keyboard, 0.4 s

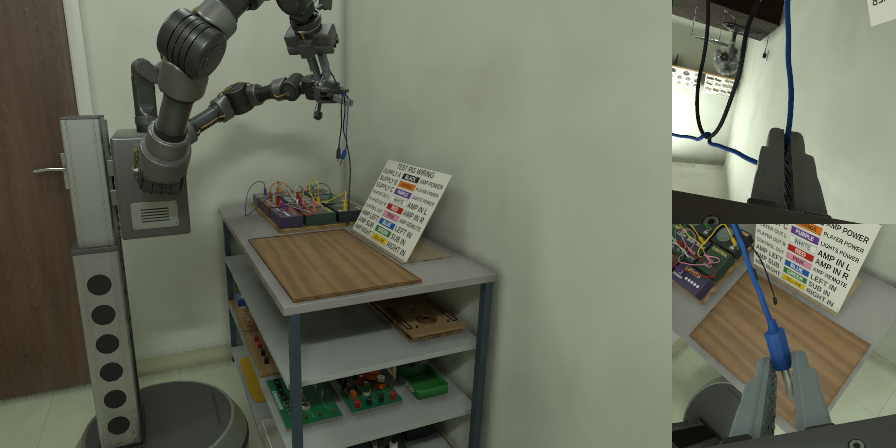R -34 -51 1222, 22 77 60, 94 0 -35, 14. L 40 19 1615, 58 25 -78, 80 0 60, 3. Base. Camera 501, 0 26 97, 100 0 0

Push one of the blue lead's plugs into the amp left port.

R> x13 L> d1 w5 x3
